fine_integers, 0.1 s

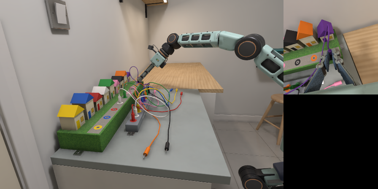R 776 -293 87, 70 1 -71, 0 -100 -2, 10. Base. Camera 559 659 303, 21 -93 -31, -98 -21 -5
77643,-29267,8731,-28887,169,-11885,1048,0,0,0

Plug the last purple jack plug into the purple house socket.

77738,-29267,8830,-28871,174,-11917,2068,2,-13,0
